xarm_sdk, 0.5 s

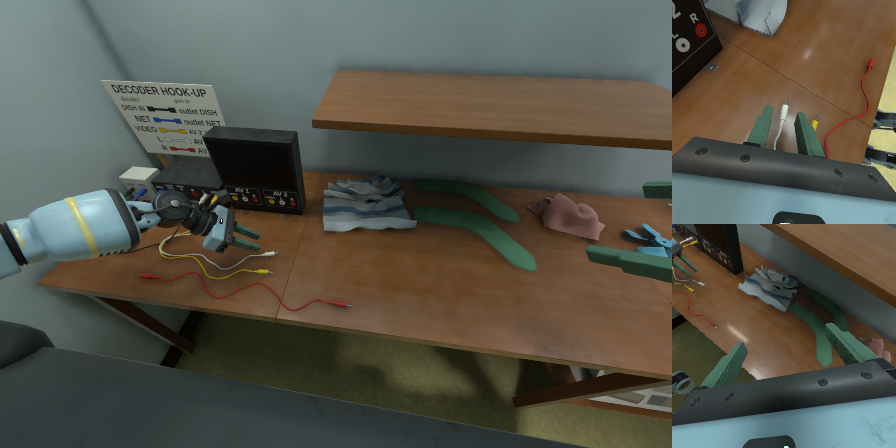R 407 -308 365, 69 40 -60, 68 -65 34, 110. L 528 292 66, 25 -65 -72, -93 -36 0, 32. Base. Head 9 47. Camera 168 12 563, 68 10 -73, 15 -99 0
right.set_servo_cartesian([407.3, -308.0, 365.0, 150.4, -46.4, 68.3])
right.set_gripper_position(850)
left.set_servo_cartesian([528.2, 292.0, 66.4, -180.0, -44.2, -69.0])
left.set_gripper_position(247)
base.move(0.0, 0.0, 0.0)
head.move(8.7, 46.9)

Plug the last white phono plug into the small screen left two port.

right.set_servo_cartesian([407.3, -307.9, 365.1, 150.4, -46.4, 68.3])
left.set_servo_cartesian([527.1, 278.7, 40.3, -180.0, -43.9, -72.1])
base.move(0.1, 0.2, 0.0)
